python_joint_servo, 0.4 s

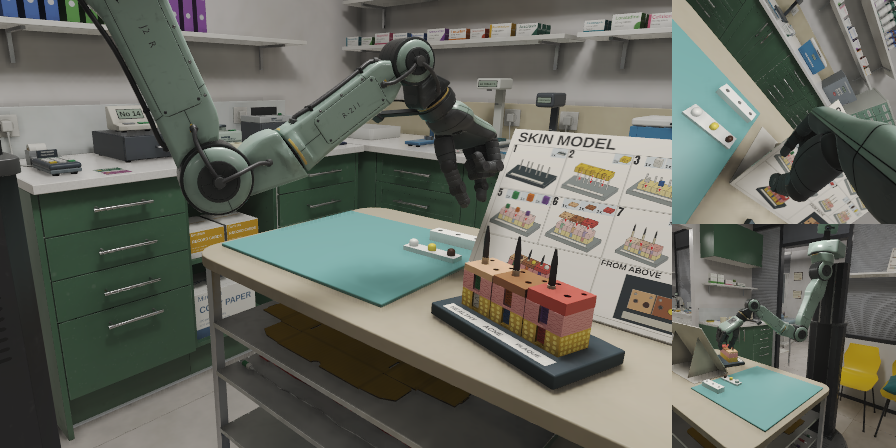R joints 28 14 111 0 -82 -28, 592 -269 158, 0 -31 -95, 100 -9 3, 18, tips 19 30 149, 20 83 150, 8 52 89, -13 48 79. Torso joints 746. Base. Camera -218 -681 347, 71 65 -27, 67 -74 1
arm.servo_j([0.483, 0.244, 1.934, 0.006, -1.437, -0.490])
arm.gripper.move(0.018)
arm.move_thumb(0.019, 0.030, 0.149)
arm.move_index(0.020, 0.083, 0.150)
arm.move_middle(0.008, 0.052, 0.089)
arm.move_ring(-0.013, 0.048, 0.079)
torso.move(0.746)
base.move(0.000, 0.000, 0.000)

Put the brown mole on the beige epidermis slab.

arm.servo_j([0.331, 0.240, 1.791, -0.081, -1.289, -0.423])
arm.move_thumb(0.020, 0.031, 0.149)
arm.move_index(0.020, 0.082, 0.150)
arm.move_middle(0.008, 0.053, 0.089)
